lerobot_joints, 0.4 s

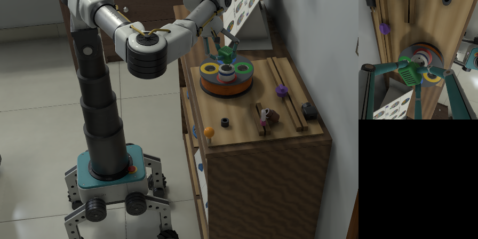R joints 76 70 -80 124 -104 68 80, 458 -194 174, 32 22 -92, -87 45 -19, 36, tips 0 -34 199, 0 1 198, -33 19 199. Torso joints 445. Base. Camera 112 -1674 1174, 9 76 -64, 99 -16 -5
{"j1.pos": 76.1, "j2.pos": 70.5, "j3.pos": -80.5, "j4.pos": 123.6, "j5.pos": -103.7, "j6.pos": 68.2, "j7.pos": 79.6, "grip.pos": 21, "thumb_x.pos": 0.0, "thumb_y.pos": -34.4, "thumb_z.pos": 198.6, "index_x.pos": 0.5, "index_y.pos": 1.3, "index_z.pos": 197.5, "middle_x.pos": -32.9, "middle_y.pos": 18.7, "middle_z.pos": 199.2, "t1.pos": 445.0, "forward.pos": 0.0, "left.pos": 0.0, "turn_left.pos": 0.0}

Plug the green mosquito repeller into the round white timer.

{"j1.pos": 76.6, "j2.pos": 69.7, "j3.pos": -80.6, "j4.pos": 123.2, "j5.pos": -103.5, "j6.pos": 70.3, "j7.pos": 79.9, "grip.pos": 12, "thumb_x.pos": -1.0, "thumb_y.pos": -12.4, "thumb_z.pos": 193.5, "index_x.pos": -7.8, "index_y.pos": -3.7, "index_z.pos": 194.1, "middle_x.pos": -7.6, "middle_y.pos": -7.1, "middle_z.pos": 189.3, "t1.pos": 445.0, "forward.pos": -0.1, "left.pos": 0.1, "turn_left.pos": 0.0}
